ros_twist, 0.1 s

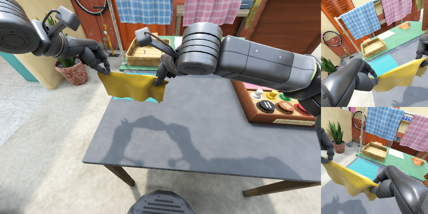R 487 52 1010, 7 39 -92, 100 2 8, 0, tips 15 39 125, 17 51 126, 7 45 63, -10 43 56, -22 42 51. L 483 224 1045, 10 -27 -96, -99 -1 -10, 0, tips 16 -45 123, 16 -60 124, 7 -45 63, -11 -43 56, -22 -42 51. Base. Head 5 42. Camera 142 9 1283, 64 6 -76, 9 -100 -1

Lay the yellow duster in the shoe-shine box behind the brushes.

right_twist: {linear: {x: -0.008, y: -0.004, z: 0.044}, angular: {x: -0.22, y: -0.05, z: -0.03}}
right_gripper: {position: 0.000}
right_thumb: {thumb_x: 0.000, thumb_y: 0.000, thumb_z: 0.000}
right_index: {index_x: 0.000, index_y: 0.000, index_z: 0.000}
right_middle: {middle_x: 0.000, middle_y: 0.000, middle_z: 0.000}
right_ring: {ring_x: 0.000, ring_y: 0.000, ring_z: 0.000}
right_little: {little_x: 0.000, little_y: 0.000, little_z: 0.000}
left_twist: {linear: {x: 0.001, y: 0.001, z: -0.015}, angular: {x: 0.00, y: 0.00, z: 0.00}}
left_gripper: {position: 0.000}
left_thumb: {thumb_x: 0.000, thumb_y: 0.000, thumb_z: 0.000}
left_index: {index_x: 0.000, index_y: 0.000, index_z: 0.000}
left_middle: {middle_x: 0.000, middle_y: 0.000, middle_z: 0.000}
left_ring: {ring_x: 0.000, ring_y: 0.000, ring_z: 0.000}
left_little: {little_x: 0.000, little_y: 0.000, little_z: 0.000}
cmd_vel: {linear: {x: 0.000, y: 0.000}, angular: {z: 0.00}}
head: {pan: 0.00, tilt: 0.00}
